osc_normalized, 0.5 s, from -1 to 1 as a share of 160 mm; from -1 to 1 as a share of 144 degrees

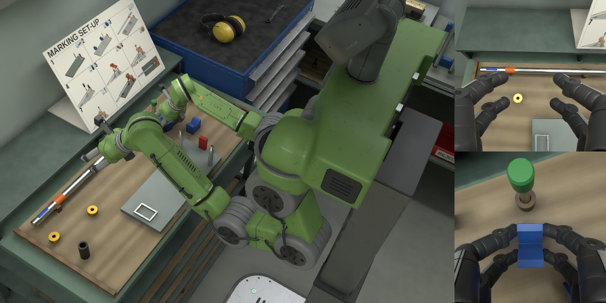R 645 -198 41, 39 -13 -91, -31 -95 0, 24, tips 18 -20 146, 18 20 146, -18 20 146, -18 -20 146. L 592 190 268, 66 -1 -76, -1 -100 0, 54, tips 18 35 147, 18 -35 147, -18 -35 147, -18 35 147. Base. Camera -72 826 1315, 27 -60 -75, -86 -50 10

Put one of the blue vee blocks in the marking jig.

[-0.079, 0.063, 0.588, 0.000, -0.001, 0.008, 0.86, 0.000, 0.000, 0.000, 0.000, 0.000, 0.000, 0.000, 0.000, 0.000, 0.000, 0.000, 0.000, 0.002, 0.000, -0.001, 0.000, 0.000, 0.000, 0.14, 0.000, 0.000, 0.000, 0.000, 0.000, 0.000, 0.000, 0.000, 0.000, 0.000, 0.000, 0.000, 0.000, 0.000, 0.000]
